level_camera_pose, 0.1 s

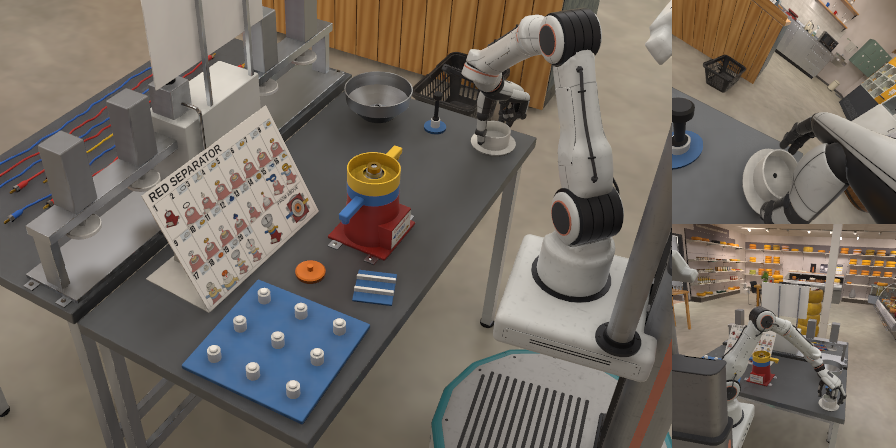R 435 1271 1897, 1 100 0, 67 -1 74, 98, tips 21 7 177, 34 126 178, 9 126 178, -14 57 94, -31 55 85. Base. Camera 2086, 0 65 76, 100 0 0
R609818724501600500567499574098t500500500i500500500m500500500r500500500l500500500 B500500500

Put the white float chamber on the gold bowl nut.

R609819724501600500567499574097l501501500
